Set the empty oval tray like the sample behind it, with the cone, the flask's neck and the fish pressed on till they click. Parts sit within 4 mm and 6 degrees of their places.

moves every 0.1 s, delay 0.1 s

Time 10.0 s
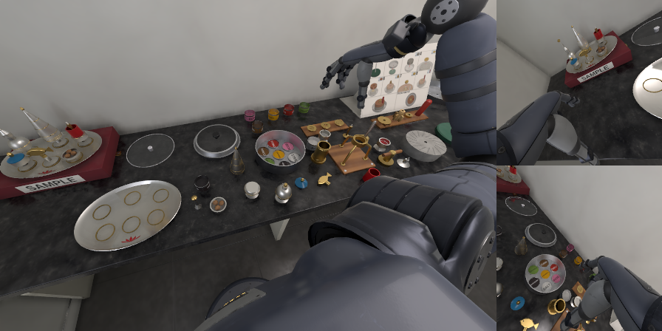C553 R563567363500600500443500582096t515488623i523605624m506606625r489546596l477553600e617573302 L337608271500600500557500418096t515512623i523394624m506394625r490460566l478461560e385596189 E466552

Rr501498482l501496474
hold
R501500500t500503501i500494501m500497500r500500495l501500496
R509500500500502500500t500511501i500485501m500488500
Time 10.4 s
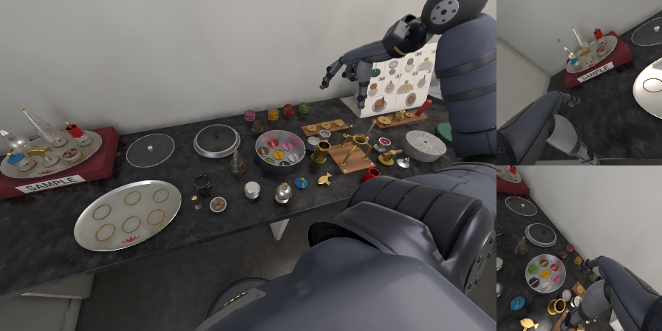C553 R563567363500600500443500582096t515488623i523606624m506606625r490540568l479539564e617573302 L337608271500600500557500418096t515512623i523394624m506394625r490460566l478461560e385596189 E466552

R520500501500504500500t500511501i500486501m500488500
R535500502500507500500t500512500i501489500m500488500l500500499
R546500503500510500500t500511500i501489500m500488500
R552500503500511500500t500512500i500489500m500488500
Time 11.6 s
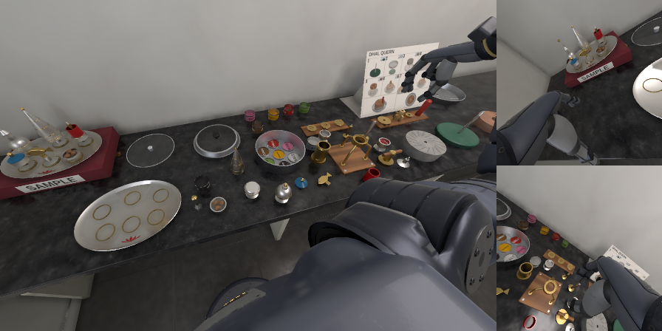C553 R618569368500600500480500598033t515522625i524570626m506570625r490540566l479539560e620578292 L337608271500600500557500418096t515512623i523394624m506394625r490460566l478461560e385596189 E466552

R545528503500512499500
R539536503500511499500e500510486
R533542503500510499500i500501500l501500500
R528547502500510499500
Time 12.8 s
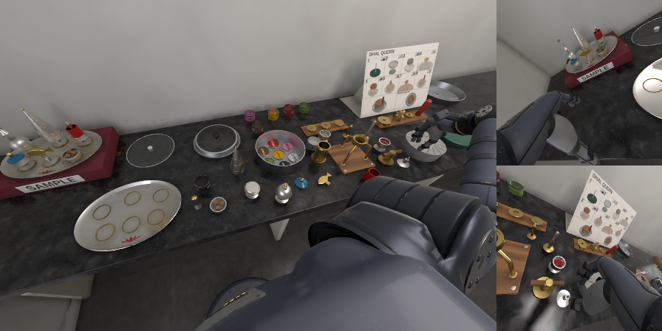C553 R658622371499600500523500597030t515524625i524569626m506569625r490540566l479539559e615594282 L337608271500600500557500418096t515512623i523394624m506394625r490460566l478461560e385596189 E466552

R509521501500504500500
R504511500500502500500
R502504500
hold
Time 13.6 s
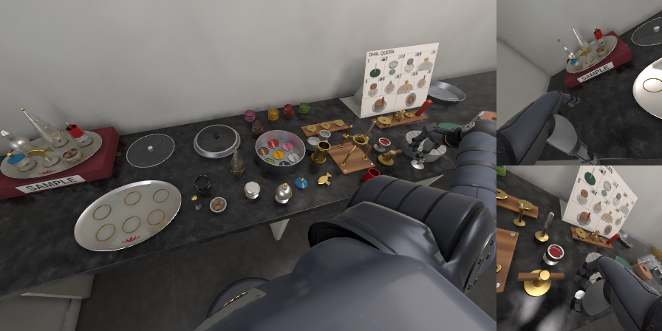C553 R663633371500600500529500596030t515524625i524569626m506569625r490540566l479539559e613595283 L337608271500600500557500418096t515512623i523394624m506394625r490460566l478461560e385596189 E466552

R503500500500496500500
R506499500501493500500
R508499500501490500500
R508500500500490500500
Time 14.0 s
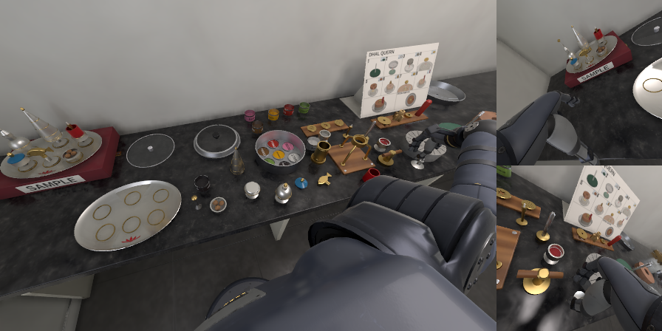C553 R664633371500600500524500597030t515524625i524569626m506569625r490540566l479539559e614594284 L337608271500600500557500418096t515512623i523394624m506394625r490460566l478461560e385596189 E466552

R506500500500492500500
R503500500500495500500
R501500500500497499500
hold
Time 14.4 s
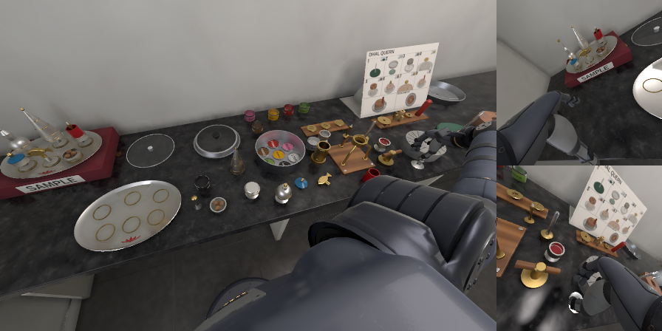C553 R667634371500600500512500599030t515524625i524569626m506569625r490540566l479539559e615591288 L337608271500600500557500418096t515512623i523394624m506394625r490460566l478461560e385596189 E466552

hold
R501500499
hold
hold
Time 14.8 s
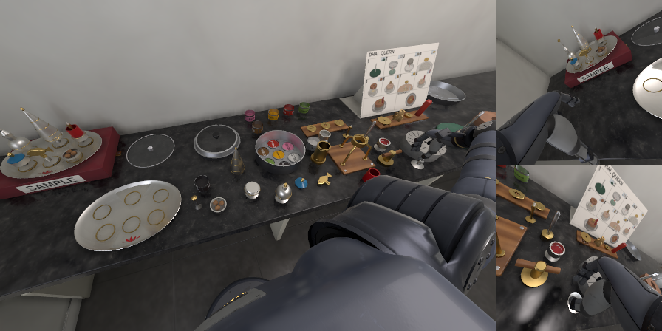C553 R667634371501600500511500599030t515524625i524569626m506569625r490540566l479539559e615591288 L337608271500600500557500418096t515512623i523394624m506394625r490460566l478461560e385596189 E466552

hold
R500499500500504501500
R501499500500508501500
R503500499501512502500
R504500499501516502500
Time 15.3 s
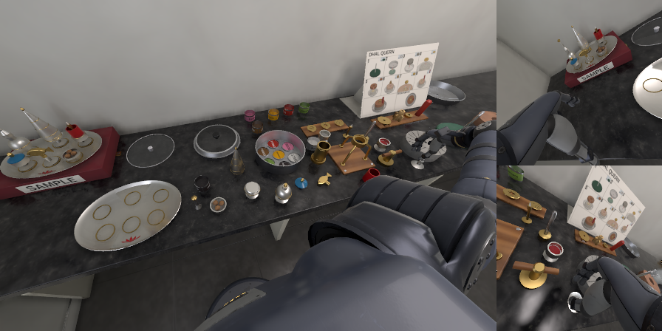C553 R667633371500600500517500599030t515524625i524569626m506569625r490540566l479539559e615591287 L337608271500600500557500418096t515512623i523394624m506394625r490460566l478461560e385596189 E466552

R505500499501518502500
R505500499501519502500
R505500499502519502500
R504500499502519502500
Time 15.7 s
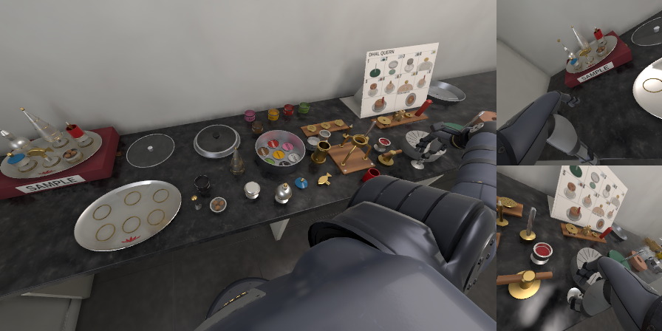C553 R670633371496600503545499589030t515524625i524569626m506569625r490540566l479539559e614595285 L337608271500600500557500418096t515512623i523394624m506394625r490460566l478461560e385596189 E466552

R504500499501519503500
R504500499501518503500
R505500499501518502500
R505500499501519502500
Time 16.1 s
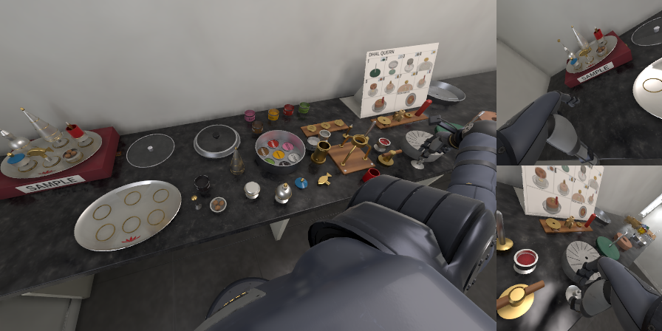C553 R671633371494600506565499576030t515524625i524569626m506569625r490540566l479539559e613596285 L337608271500600500557500418096t515512623i523394624m506394625r490460566l478461560e385596189 E466552

R504500499502519501500
R504500498502519501500
R504500498502519501500
R504500499503519501500
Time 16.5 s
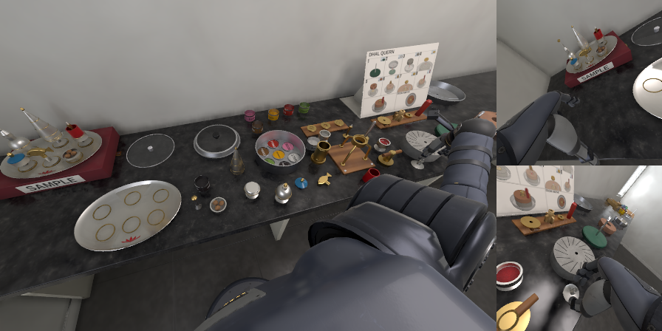C553 R673634370494599510584499555030t515524625i524569626m506569625r490540566l479539559e611598286 L337608271500600500557500418096t515512623i523394624m506394625r490460566l478461560e385596189 E466552

R504501499503519501500
R504500499502518501500e498500505
R504500499502518501500
R504500498502519501500
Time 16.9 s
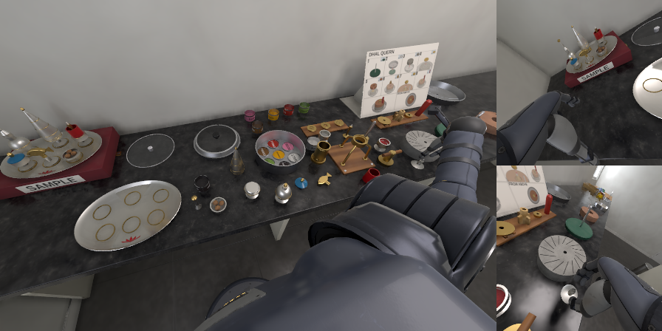C553 R675633370496599516597499526030t515524625i524569626m506569625r490540566l479539559e609599289 L337608271500600500557500418096t515512623i523394624m506394625r490460566l478461560e385596189 E466552

R503500498502518501500
R503499500502516500500
R503500500502512500500
R502500499501508500500
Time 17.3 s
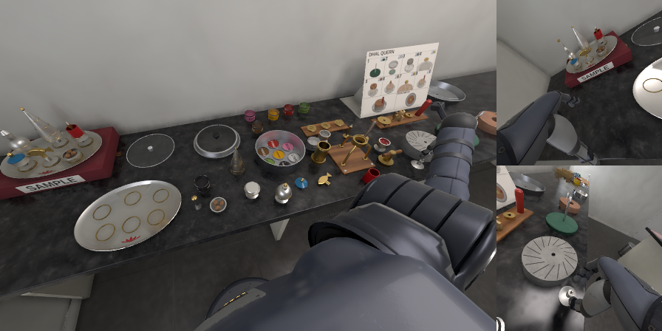C553 R677633370500598520600500501030t515524625i524569626m506569625r490540566l479539559e608599293 L337608271500600500557500418096t515512623i523394624m506394625r490460566l478461560e385596189 E466552

R501500499500504500500
R500500500500502500500
hold
R500500500
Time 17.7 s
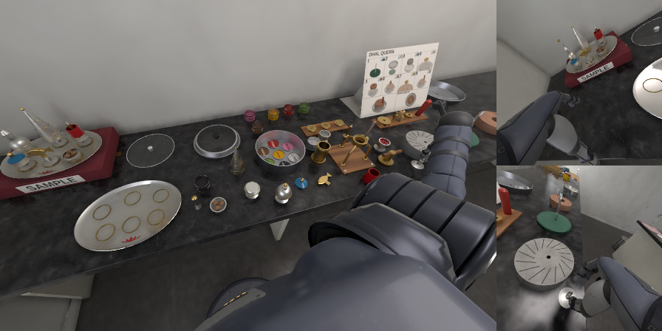C553 R677633370501598521600500495030t515524625i524569626m506569625r490540566l479539559e607599294 L337608271500600500557500418096t515512623i523394624m506394625r490460566l478461560e385596189 E466552

hold
hold
R499507501
R499514502
R499520501
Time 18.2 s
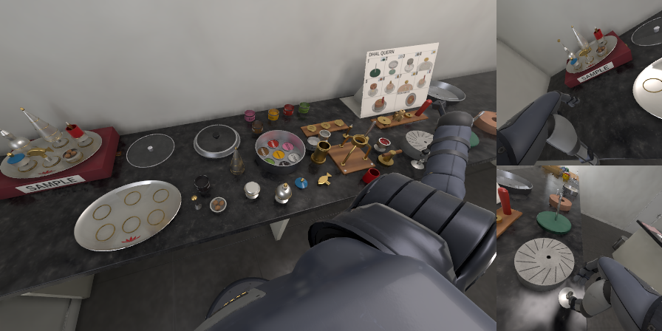C553 R677634370501598521600500495030t515524625i524569626m506569625r490540566l479539559e607599294 L337608271500600500557500418096t515512623i523394624m506394625r490460566l478461560e385596189 E466552

R499521501
R500518500
R500512500
R500506499
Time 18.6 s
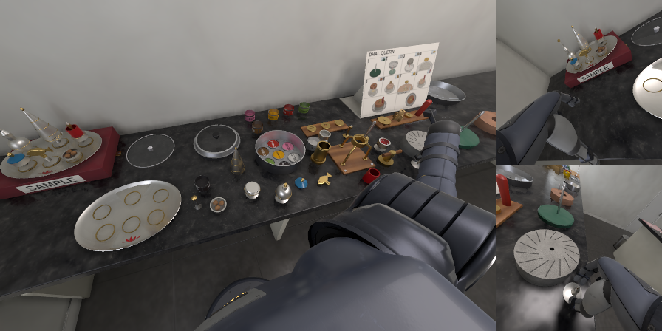C553 R677643370501598521600500495030t515524625i524569626m506569625r490540566l479539559e606601294 L337608271500600500557500418096t515512623i523394624m506394625r490460566l478461560e385596189 E466552

R500502500
R500500500
hold
Rt500505500i500495500m500496500
Ri500494500m500495500
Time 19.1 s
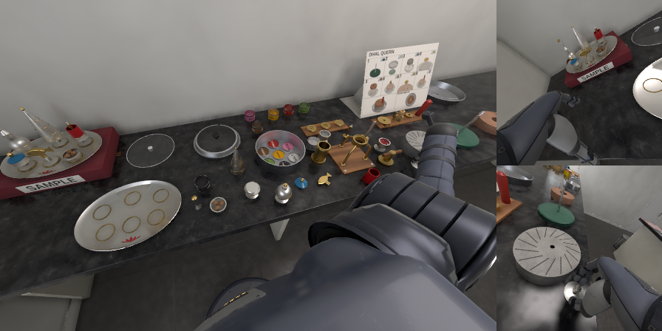C553 R677644370501598521600500495029t515525625i524569626m506569625r490540566l479539559e605601294 L337608271500600500557500418096t515512623i523394624m506394625r490460566l478461560e385596189 E466552

Rt500505500i500494500m500495500
Rt500505500i500494500m500495500
Rt500504500i500494500m500495500
Rt500505500i500494500m500495500
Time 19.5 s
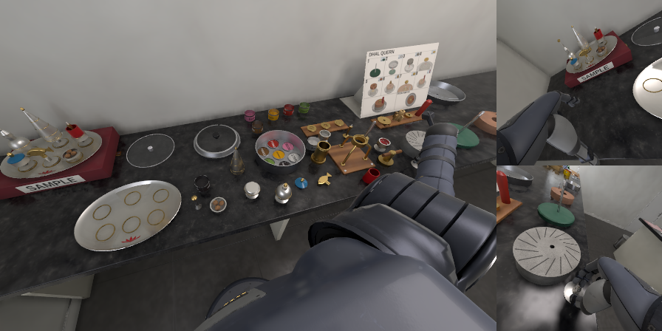C553 R677644370501598521600500495017t515530625i524562626m506563626r490540566l479539559e605601294 L337608271500600500557500418096t515512623i523394624m506394625r490460566l478461560e385596189 E466552

Rt500505500i500494500m500495500
Rt500505500i500494500m500494500
Rt500502499i500497499m500499499
Rt500506498i499497498m500498498r500501499l500500499
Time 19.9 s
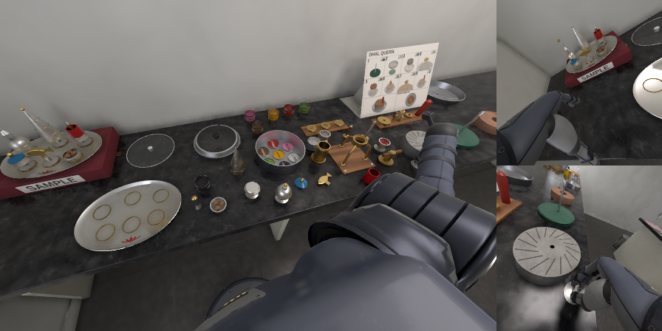C553 R677644370501598521600500495007t515534625i524555626m506558626r490540566l479539559e605601294 L337608271500600500557500418096t515512623i523394624m506394625r490460566l478461560e385596189 E466552

R500499500t501511496i499497498m500496497r500500497l500500497
R499490501t501508497m500496498l501500497
R497478502500499500500t501506498i499498499m500497499r500500497
R491466505500496500500r500500497l501501498
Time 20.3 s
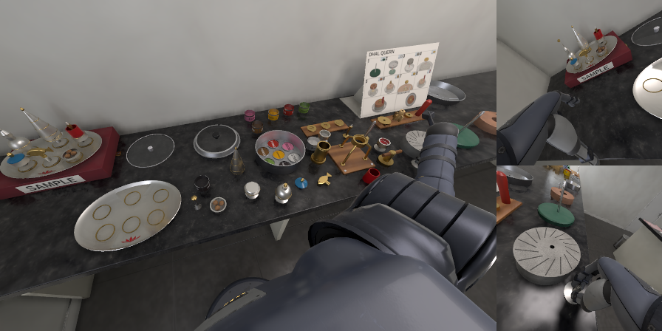C553 R677643370501598521600500495006t515536624i524555625m506558625r490540563l479539557e605601294 L337608271500600500557500418096t515512623i523394624m506394625r490460566l478461560e385596189 E466552

R483458509500494500500l500501498e507494497
R476455513500492500500i499497499m500496498r500501498l500501498e506493499
R472457515500490501500t501507498i499496499r500501498l500501498e504493502
R466465517500489501500t501508498m500495498r500501498l500501498e501496503
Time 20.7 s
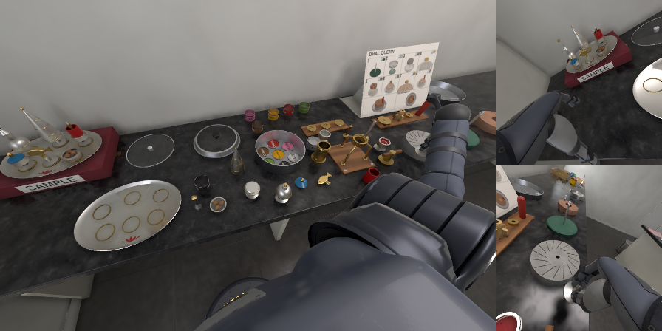C553 R670626374500598521600500503006t515535624i524555625m506558625r490540560l479540554e608599293 L337608271500600500557500418096t515512623i523394624m506394625r490460566l478461560e385596189 E466552

R460474518500488500500r500501498l500501498e499499503
R454484519500487500500r500501498l500501498e497503503
R451492519500486501500r500501498e495505503
R450498520500486501500e494506504
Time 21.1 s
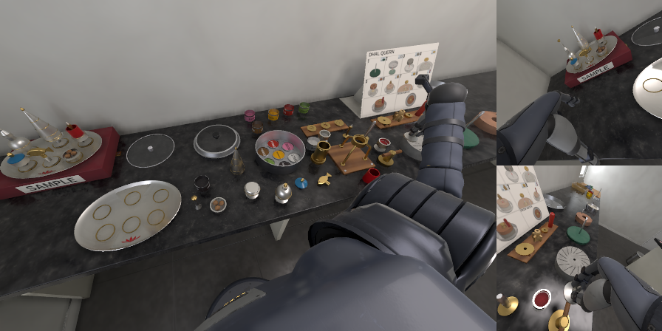C553 R653615381496598520598499520006t515536624i524555626m507558625r490541558l478541552e607599295 L337608271500600500557500418096t515512623i523394624m506394625r490460566l478461560e385596189 E466552

R450499520500487500500e494504505
R450501519500487501500r500501499e494503506
R450500519500486501500e495502508
R450499519500486501500e495501509
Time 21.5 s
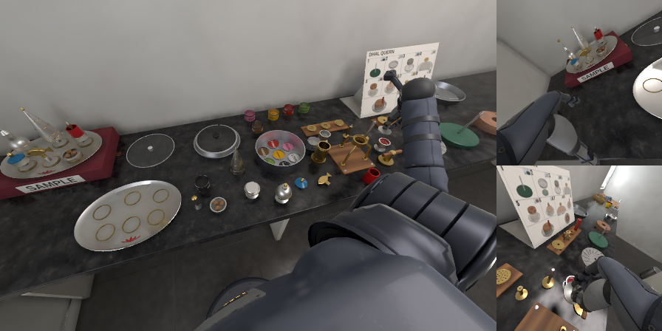C553 R631614389492598519592500540006t515536624i524555626m507558625r490542556l478542551e605601297 L337608271500600500557500418096t515512623i523394624m506394625r490460566l478461560e385596189 E466552

R450498520501487500500e495499511
R450499520501487500500
R450500519500486501500
R450499517500486501500
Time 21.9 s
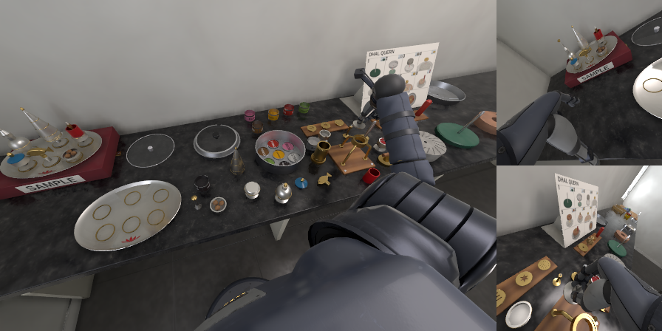C553 R609614398489598517582499557006t515536624i524555626m507558625r490543556l478542551e603600301 L337608271500600500557500418096t515512623i523394624m506394625r490460566l478461560e385596189 E466552

R449499514500486500500
R448499510500486500500
R447499506500485501500
R446499503501484501500e493500509
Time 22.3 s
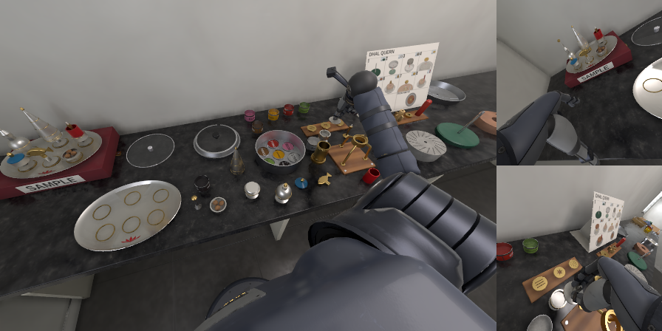C553 R587614403486598514568500573006t515536624i524555626m507558625r490543556l478542551e599600307 L337608271500600500557500418096t515512623i523394624m506394625r490460566l478461560e385596189 E466552

R447500501501484501500
R447499500500485501500
R446499500500485500500
R446500500500484500500
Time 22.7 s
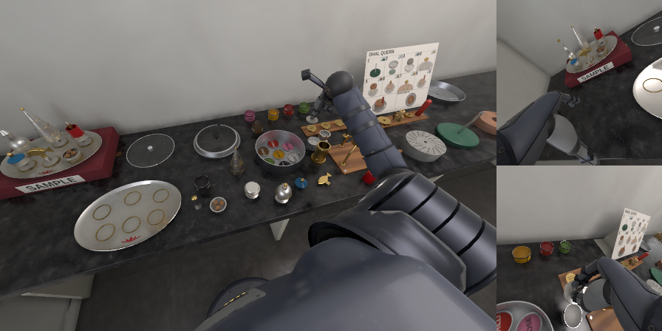C553 R563614404482598511550500587006t515536624i524555626m507558625r490543556l478542551e595600312 L337608271500600500557500418096t515512623i523394624m506394625r490460566l478461560e385596189 E466552

R446500499500484501500
R447499499500484501500
R447499498500484500500
R447500494500484501500
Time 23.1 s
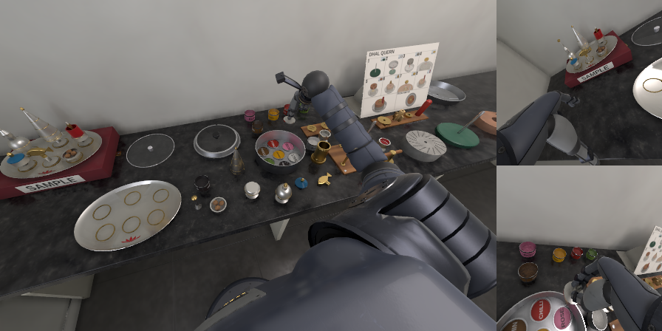C553 R540614403480598506528500596006t515536624i524555626m507558625r490543556l478542551e588601318 L337608271500600500557500418096t515512623i523394624m506394625r490460566l478461560e385596189 E466552

R447499490500484501500
R449499486500484501500
R450499482501485500500
R451500478501485500500
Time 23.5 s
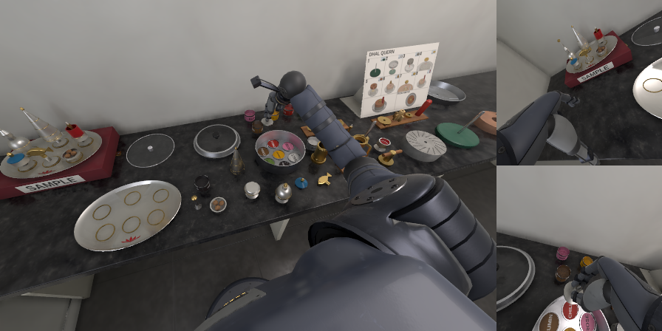C553 R515614398479598500502500600006t515536624i524555626m507558625r490543556l478542551e576603324 L337608271500600500557500418096t515512623i523394624m506394625r490460566l478461560e385596189 E466552

R451499477500484501500
R452499477500484501500
R452499477500485500500
R452500477500485500500
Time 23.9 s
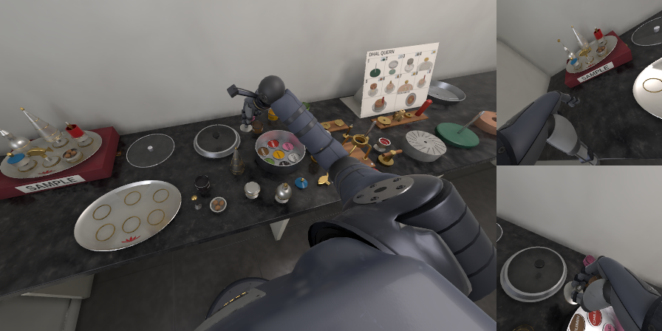C553 R496614389479598497481499598006t515536624i524555626m507558625r490543556l478542551e569605325 L337608271500600500557500418096t515512623i523394624m506394625r490460566l478461560e385596189 E466552

R452500476500484500500
R452500475500484500500
R453499474500485501500e474500505
R455499471499486501500
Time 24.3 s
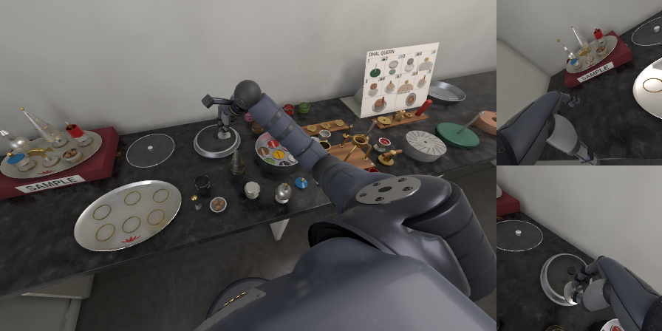C553 R475614378481598492459499591006t515536624i524555626m507558625r490543556l478542551e557606327 L337608271500600500557500418096t515512623i523394624m506394625r490460566l478461560e385596189 E466552

R457499468499486500500
R460500464500486500500
R462500462500486501500
R463499461500486501500
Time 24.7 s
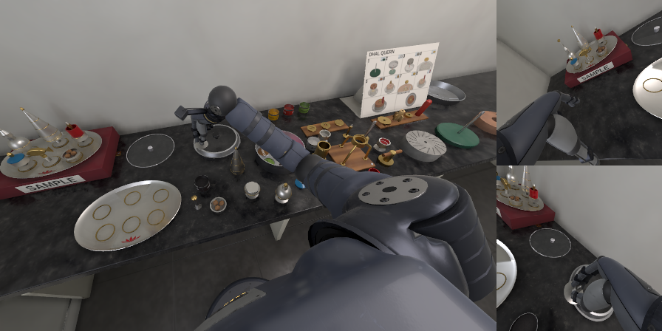C553 R457614364484598488441500581006t515536624i524555626m507558625r490543556l478542551e545607328 L337608271500600500557500418096t515512623i523394624m506394625r490460566l478461560e385596189 E466552

R463499461500487500500
R464500461500487500500
R464499461500487500500
R463499460500487500500
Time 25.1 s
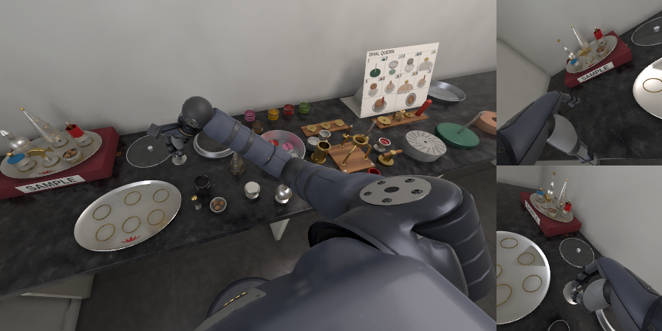C553 R441614347486598485426500567006t515536624i524555626m507558625r490543556l478542551e534608326 L337608271500600500557500418096t515512623i523394624m506394625r490460566l478461560e385596189 E466552

R463500460500487501500e472497495
R463500460500487501500e476490501
R464501461500487500500e475489500
R466506462500487500500e473494492
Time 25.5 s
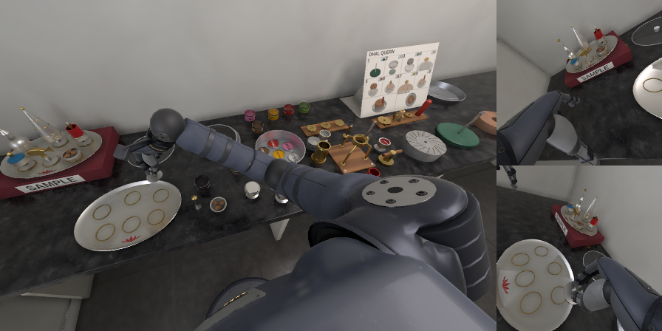C553 R425614329489598483414499551006t515536624i524555626m507558625r490543556l478542551e522606324 L337608271500600500557500418096t515512623i523394624m506394625r490460566l478461560e385596190 E466552

R467515463499488500500e475501486
R471526466500489501500t502508498i500497499m499495497e482506484
R477536471500490501500
R484542477500492501500
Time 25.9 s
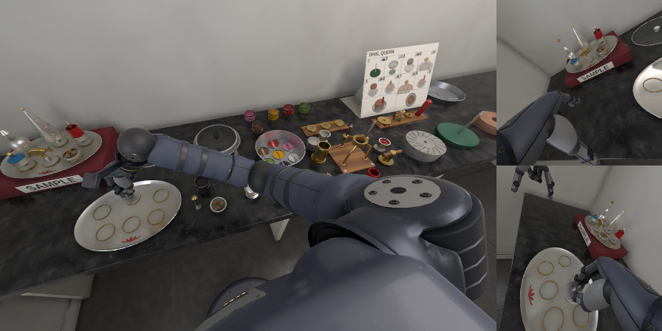C552 R411620313493598481406500534006t515536624i524555626m506558625r490543556l478542551e511605320 L337608271500600500557500418096t515512623i523394624m506394625r490460566l478461560e385596189 E466552

R488541482500494500500
R492532487500496500500
R495521492500497501500
R498510496t501506498m500497499
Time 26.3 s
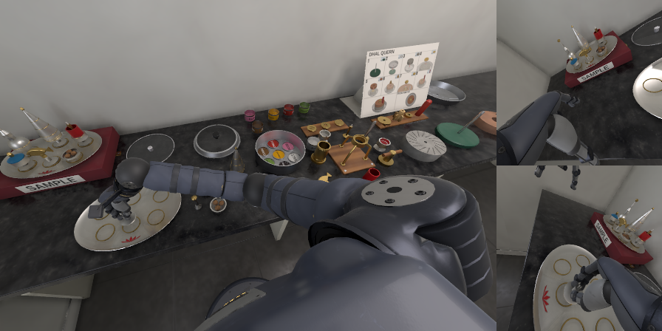C553 R405638305495598480403500524005t516536624i524555626m506557625r490543556l478542551e509610312 L337608271500600500557500418096t515512623i523394624m506394625r490460566l478461560e385596189 E466552

R499503499t500505498i499498499r500500501
R500500500m500498499l501499501
Rr500500502
hold
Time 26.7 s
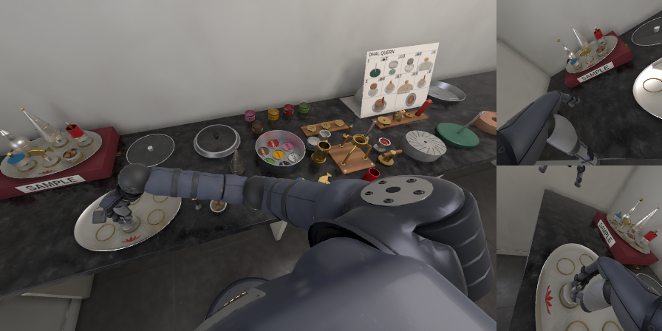C553 R404639304494598480403499524006t516536624i524556625m506557625r490543557l478541551e509610312 L337608271500600500557500418096t515512623i523394624m506394625r490460566l478461560e385596189 E466552

hold
hold
R501502500501500501500
R502505499503500501500
R502507498504500501500
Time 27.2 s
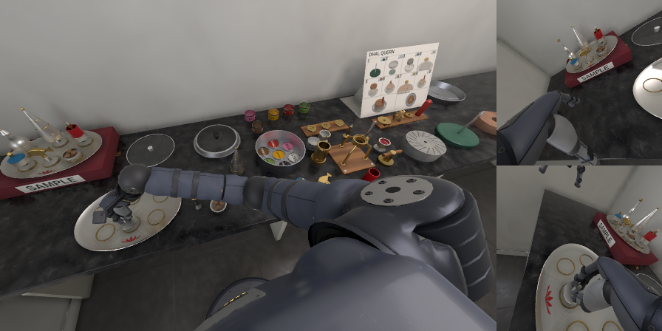C553 R405640304494598481403498524006t516536624i524556625m506558625r490543558l479541552e510611312 L337608271500600500557500418096t515512623i523394624m506394625r490460566l478461560e385596189 E466552

R501507498503500501500
R501506499
R501505500
R500503501
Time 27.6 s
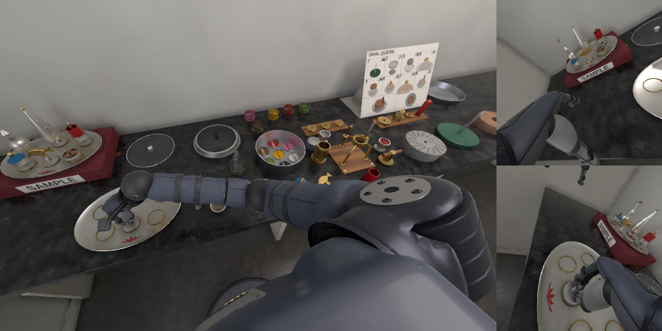C553 R405643303493599485403496523006t516536624i524556625m506558625r490543558l479541552e511612311 L337608271500600500557500418096t515512623i523394624m506394625r490460566l478461560e385596189 E466552

hold
R500500500
hold
hold
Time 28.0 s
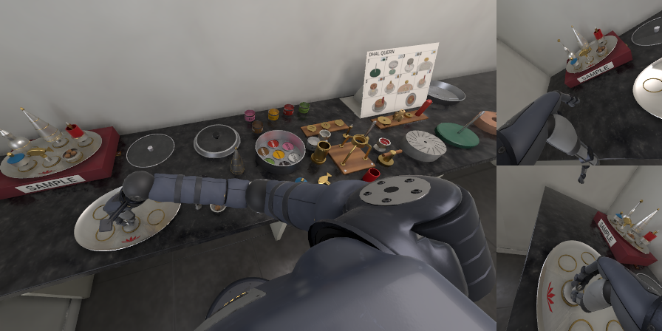C553 R405644304493599485403496523006t516536624i524556625m506558625r490543558l479541552e511612311 L337608271500600500557500418096t515512623i523394624m506394625r490460566l478461560e385596189 E466552

Rt500502500i500498500m500499500
Rt500501500i500501500m500500501
Rt500499500i500502500m500502500
Rt500497500i500503500m500503500
